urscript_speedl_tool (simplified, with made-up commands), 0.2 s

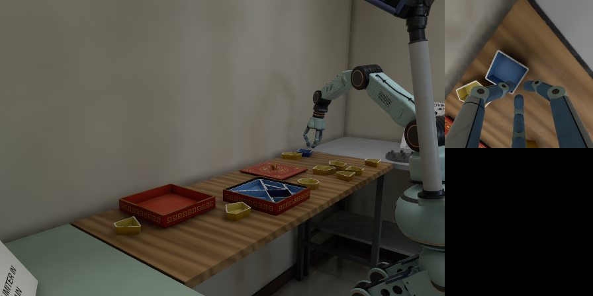R 475 384 1959, -15 99 7, 88 16 -44, 20, tips 0 -18 147, 16 9 146, -15 9 146. Base. Camera 447, 0 20 98, 100 0 0

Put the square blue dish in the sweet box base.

speedl(in_tool([0.001, 0.009, 0.058, 0.00, 0.00, 0.00]), a=5)
rq_move(220)
set_thumb([0.000, 0.000, 0.000])
set_index([0.000, 0.000, 0.000])
set_middle([0.000, 0.000, 0.000])
set_base([0.000, 0.000, 0.00])
